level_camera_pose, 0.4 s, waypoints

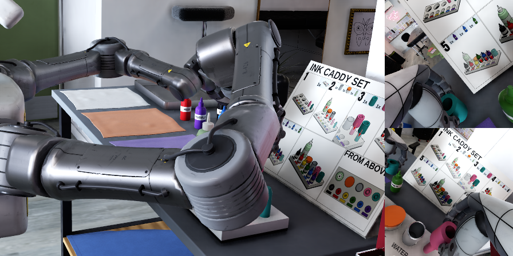R 146 381 1057, 1 100 0, 85 -1 52, 35, tips 14 24 134, 26 75 135, 7 76 135, -11 47 60. L 153 485 1401, 0 100 1, -92 0 -40, 36, tips 14 -24 134, 26 -75 135, 7 -76 135, -11 -47 60. Base. Camera 525, 2 31 95, 100 -6 0
R537595514501600500585499552035t500500500i500500500m500500500r500500500 L538621600500600501408500460036t500500500i500500500m500500500r500500500 B500500500

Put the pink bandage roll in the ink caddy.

R536598513500600500586500551020t500517496i499491498m500492498 L538621600500600501408500460021t501486497i499507498m500507498
